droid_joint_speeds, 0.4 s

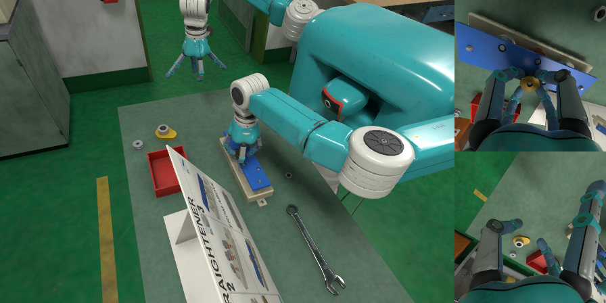R joints 77 96 -67 124 103 -86 -30, 361 -383 162, 0 -1 -100, 24 97 -1, 37, tips 0 -25 123, 94 0 111, 0 25 123, -94 0 110. L joints 95 10 -78 81 -89 85 -128, 389 -86 76, 0 -1 -100, -79 61 0, 29, tips 0 20 123, 21 0 123, 0 -22 123, -21 0 123. Torso joints 381. Base. Camera 724 286 640, -40 -53 -75, -83 56 5

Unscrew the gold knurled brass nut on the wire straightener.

[0.00, 0.00, 0.00, 0.00, 0.00, 0.00, 0.00, 0.71, 0.000, 0.000, 0.000, 0.000, 0.000, 0.000, 0.000, 0.000, 0.000, 0.000, 0.000, 0.000, 0.00, 0.01, -0.01, 0.02, 0.00, -0.01, 0.56, 0.93, 0.000, -0.059, -0.037, -0.080, 0.000, -0.055, 0.000, 0.082, -0.054, 0.082, 0.000, -0.056, 0.000, 0.000, 0.000, 0.000]
